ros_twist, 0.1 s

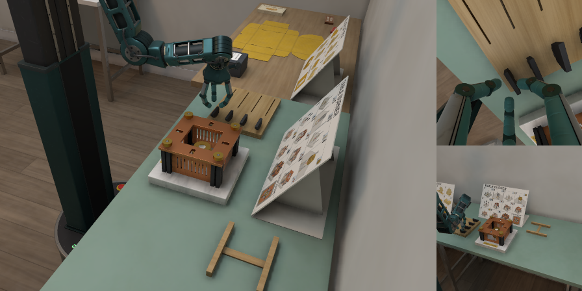R 413 135 76, 0 0 -100, 45 -89 0, 32, tips 0 -24 153, 21 12 153, -21 12 152. Base. Camera 759 -937 768, -23 75 -62, 94 33 5

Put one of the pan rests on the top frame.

twist: {linear: {x: -0.004, y: -0.003, z: -0.021}, angular: {x: 0.00, y: 0.00, z: 0.00}}
gripper: {position: 0.033}
thumb: {thumb_x: 0.000, thumb_y: 0.000, thumb_z: 0.000}
index: {index_x: 0.000, index_y: 0.000, index_z: 0.000}
middle: {middle_x: 0.000, middle_y: 0.000, middle_z: 0.000}
cmd_vel: {linear: {x: 0.000, y: 0.000}, angular: {z: 0.00}}
